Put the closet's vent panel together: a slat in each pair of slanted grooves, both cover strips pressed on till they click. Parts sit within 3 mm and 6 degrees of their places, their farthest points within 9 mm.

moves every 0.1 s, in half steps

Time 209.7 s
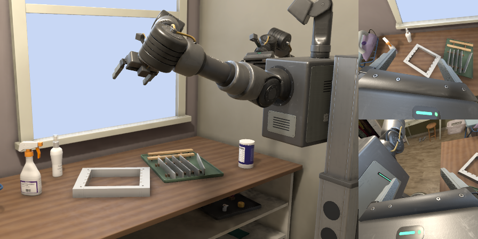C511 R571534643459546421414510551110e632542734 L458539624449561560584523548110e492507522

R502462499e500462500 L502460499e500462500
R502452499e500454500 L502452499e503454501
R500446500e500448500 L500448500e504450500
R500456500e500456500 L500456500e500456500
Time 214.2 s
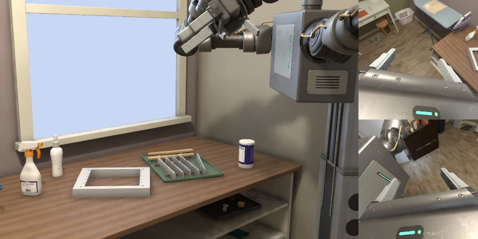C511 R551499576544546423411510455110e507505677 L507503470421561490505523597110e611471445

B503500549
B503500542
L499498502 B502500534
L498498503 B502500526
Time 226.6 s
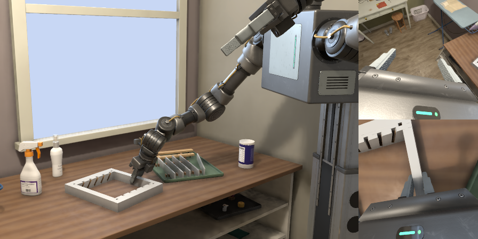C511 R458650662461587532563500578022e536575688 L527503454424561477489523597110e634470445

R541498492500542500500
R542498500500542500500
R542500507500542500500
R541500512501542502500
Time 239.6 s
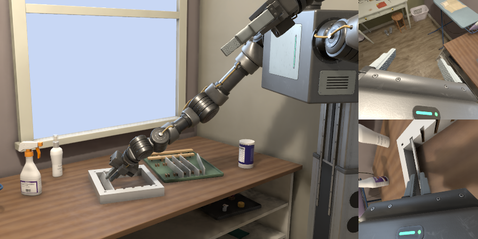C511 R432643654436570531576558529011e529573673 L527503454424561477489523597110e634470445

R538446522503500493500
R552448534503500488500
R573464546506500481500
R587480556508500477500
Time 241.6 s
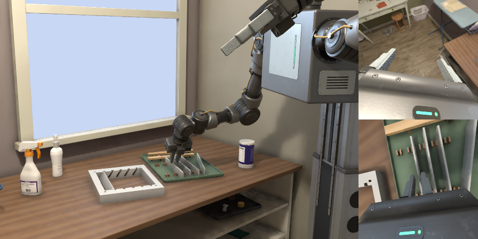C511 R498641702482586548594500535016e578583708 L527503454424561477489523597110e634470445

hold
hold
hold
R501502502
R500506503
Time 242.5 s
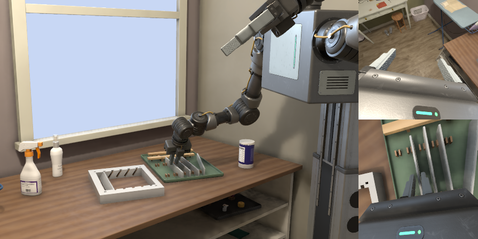C511 R497643704482586548594500535016e577583707 L527503454424561477489523597110e634470445

R499508506
R499510506
R496510505
R498510504
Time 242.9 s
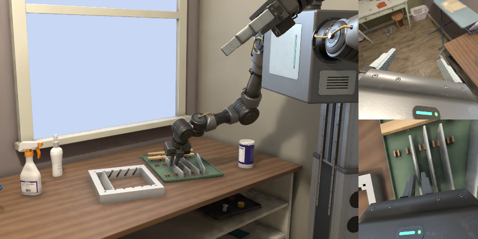C511 R497646705482586548594500535016e577582708 L527503454424561477489523597110e634470445

R498508504
R498506504
hold
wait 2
R501500502500500500484
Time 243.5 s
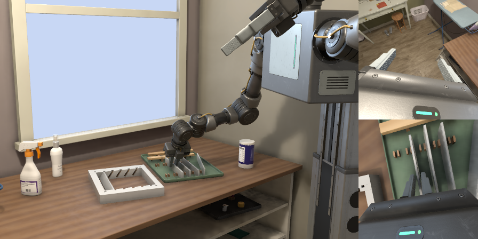C511 R497647705482586548593500535016e576582708 L527503454424561477489523597110e634470445

hold
hold
R500500500
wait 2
R500498500
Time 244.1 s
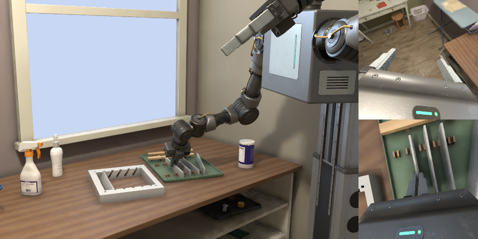C511 R497647705482586548593500535005e577582708 L527503454424561477489523597110e634470445

R500492500
R500476500
R500454500
R495436494498500501500
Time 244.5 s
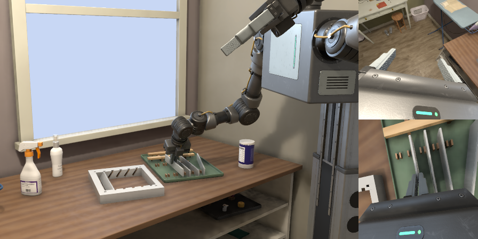C511 R497642705482586547593500536005e578583707 L527503454424561477489523597110e634470445

R485426486498500504500
R465438469495500511500
R439462446491500519500
R421484431489500523500
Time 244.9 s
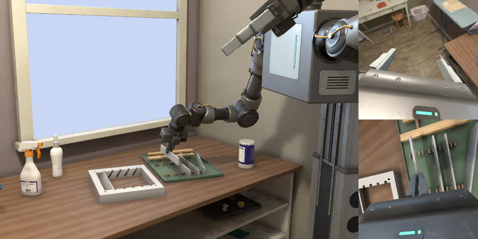C511 R489629699475586544593509535005e575584704 L527503454424561477489523597110e634470445

R416492428489500525500
R416494425487498527500
R418498424484498526500
R418500424484498526500
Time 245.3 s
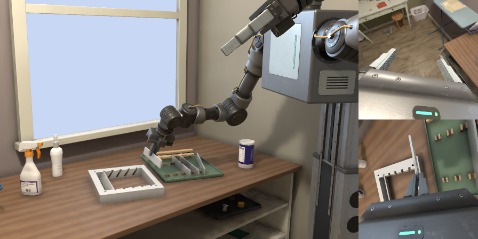C511 R471628683460584536590528534005e561582701 L527503454424561477489523597110e634470445

R418502424487498527500
R418504424487498527500e438484476
R418508424484498526500e443488462
R429516433486498522500e452492461
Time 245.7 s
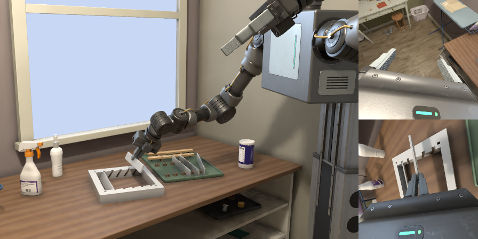C511 R454629667444578528582548531005e548578696 L527503454424561477489523597110e634470445

R442530448491498519500e462494461
R464538467494500512500
R485534483
R499524496
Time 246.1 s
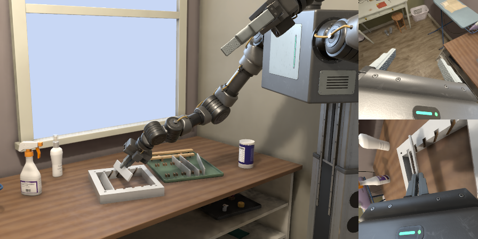C511 R445635659437574524577556529005e542578689 L527503454424561477489523597110e634470445

R502514499
R500506500
hold
hold
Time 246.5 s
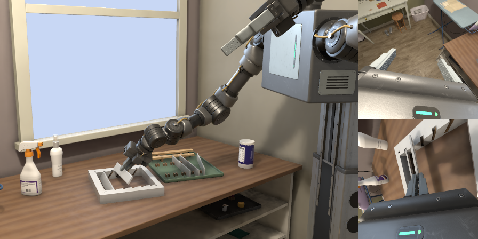C511 R445637659437574524577557529005e542578688 L527503454424561477489523597110e634470445

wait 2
R500502500
R497504500500500503500
R494506499
R494508499
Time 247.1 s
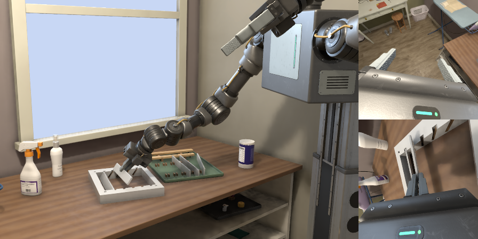C511 R445638659436573524577558528005e542578688 L527503454424561477489523597110e634470445

R494508499500498500500
R494508499
R493508500
R493510500
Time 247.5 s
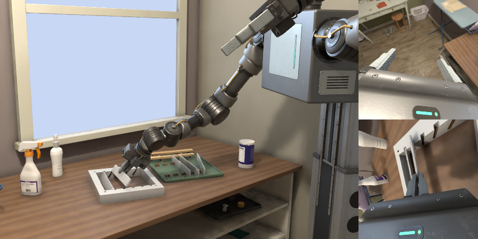C511 R443640659436573524576558529005e541578686 L527503454424561477489523597110e634470445

R493510497
R493510497
R494508499
R494508499503502500500
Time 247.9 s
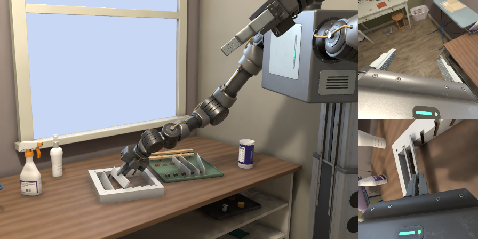C511 R442642658436573523576558529005e540578684 L527503454424561477489523597110e634470445

R494508499
R493508497503502500500
R493510497503502500500
R493510497504502502500
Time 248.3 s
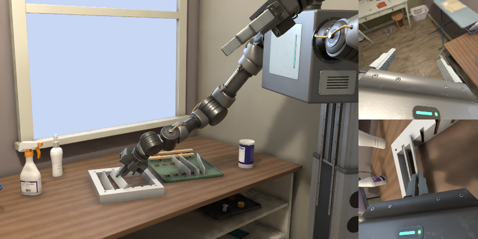C511 R441644658436572526577557529005e538578681 L527503454424561477489523597110e634470445

R496508498
R496508498501502502500
R495510496501502502500
R493510497503502500500
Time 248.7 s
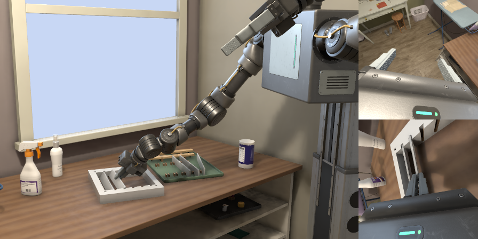C511 R439646657436571528576558529005e536578678 L527503454424561477489523597110e634470445

R494508499
R496504498
R499502498501500502500
hold
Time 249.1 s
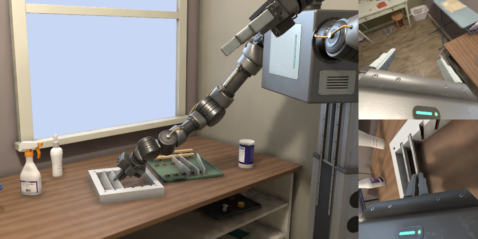C511 R439647657436570530576558529005e535577676 L527503454424561477489523597110e634470445

hold
R500500500
hold
R500500500500500500510
R500500500500500500506
hold
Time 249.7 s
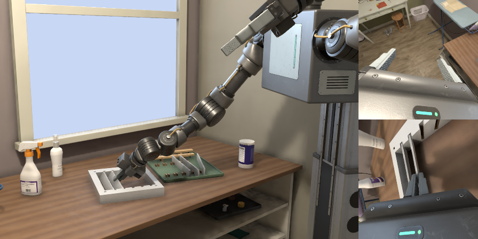C511 R439647657435570530576558529011e535577675 L527503454424561477489523597110e634470445

hold
R503498500
R507492503
R512480506
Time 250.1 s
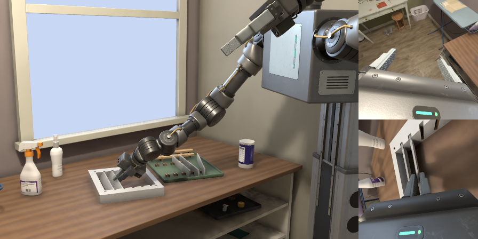C511 R439647657435570530576558529011e536577676 L527503454424561477489523597110e634470445

R517466507
R529452516500500497505
R539444523503500493500
R554448537505500486500
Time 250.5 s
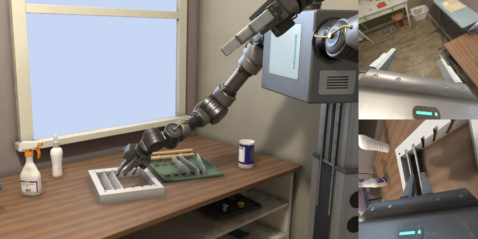C511 R445637660437571530577556530016e540577687 L527503454424561477489523597110e634470445

R574468550508500480500
R586480561509502479500
R591486565508502477500
R590490563508500477500
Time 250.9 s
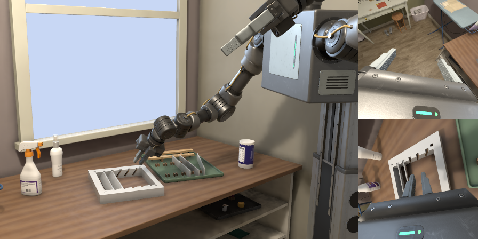C511 R462632671448578535585542532016e551578700 L527503454424561477489523597110e634470445

R590492563510500476500
R591492565510500476500
R591494565510500476500
R591496565508502477500
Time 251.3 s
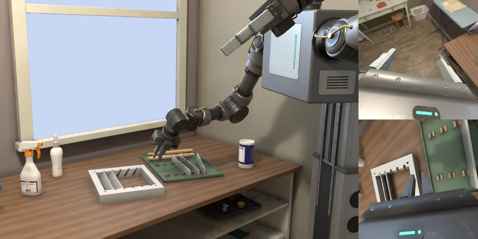C511 R481630685462584540590525535016e567580707 L527503454424561477489523597110e634470445

R591498565508502477500
R591502565510500476500
R590508566510500476500e565496522
R572522562508502480500e553494519
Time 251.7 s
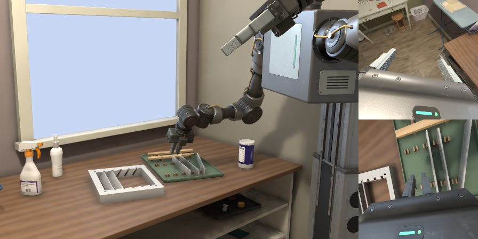C511 R500630698476586545593507536016e582582710 L527503454424561477489523597110e634470445

R541542557505502486500e536498509
R513550545e517500500
R499546530e504502499
R496532518502500499500e499502498
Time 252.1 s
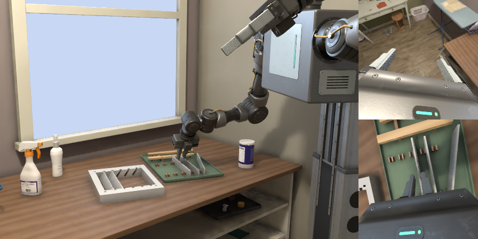C511 R506639708482587547594501535016e587582711 L527503454424561477489523597110e634470445

R496516508
hold
R500502500
hold
hold
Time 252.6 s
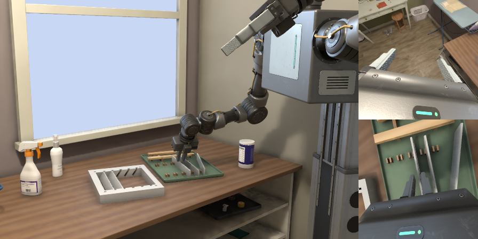C511 R505641709482586547594500535016e587582710 L527503454424561477489523597110e634470445

hold
R500502500
R502506499
R501508502
R500508503
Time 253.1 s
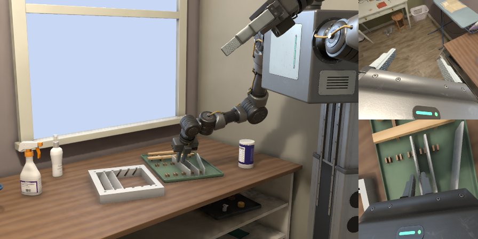C511 R505642710482586547594500535016e587582711 L527503454424561477489523597110e634470445

R498508504
R498510504
R499510506
R499508506
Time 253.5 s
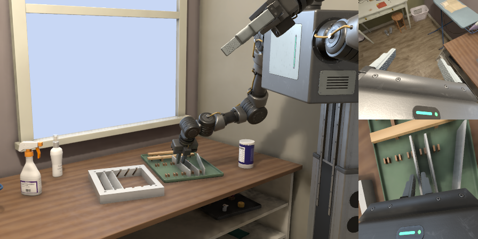C511 R505644711482586547594500535016e586582710 L527503454424561477489523597110e634470445

R499508506
R498508504
R498508504
R498506504
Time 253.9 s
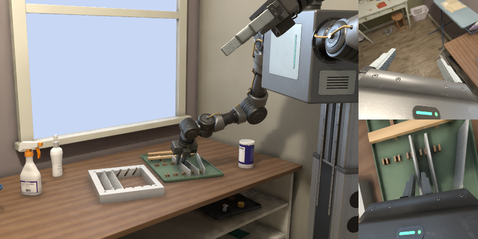C511 R504646712482586547594500535016e586582710 L527503454424561477489523597110e634470445

R500504503
hold
hold
R500500500
hold
R500500500500500500484
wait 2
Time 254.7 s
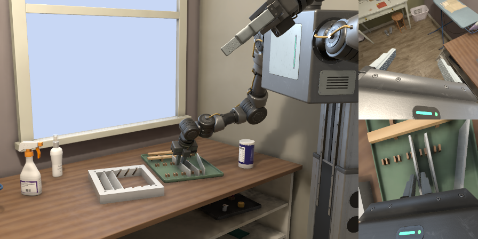C511 R504647712482586547594500535008e586582710 L527503454424561477489523597110e634470445

hold
hold
hold
R500496500
R500490500
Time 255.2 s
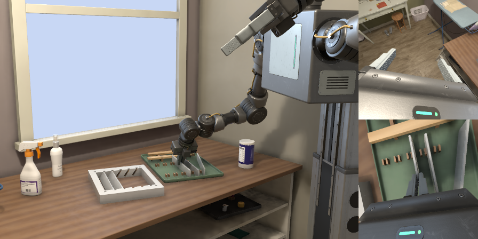C511 R504646712482586547594500535005e586582710 L527503454424561477489523597110e634470445

R500476500
R500454500
R494436495498500501500
R484428485498498504500
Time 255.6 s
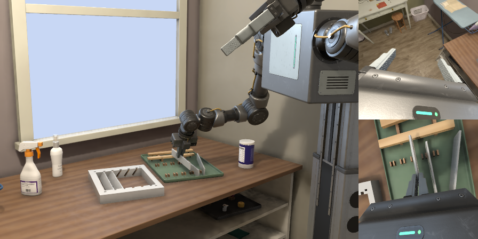C511 R504636711481587546594501535005e588583709 L527503454424561477489523597110e634470445

R464436464495500511500
R441462442491500519500
R423484427488498524500
R418492424487498527500
